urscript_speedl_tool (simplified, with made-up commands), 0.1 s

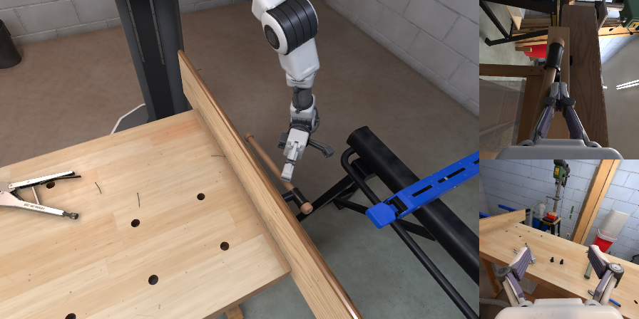R -774 238 433, 69 7 -72, -69 -25 -68, 96. L 152 614 406, -33 0 -95, 0 -100 -1, 0. Camera 1388, 4 80 59, 100 -5 0

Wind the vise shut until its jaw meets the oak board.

right: speedl(in_tool([0.000, 0.000, -0.001, 0.00, 0.00, 0.00]), a=5)
right: rq_move(0)
left: speedl(in_tool([-0.001, 0.000, 0.001, 0.00, 0.00, 0.00]), a=5)
left: rq_move(253)
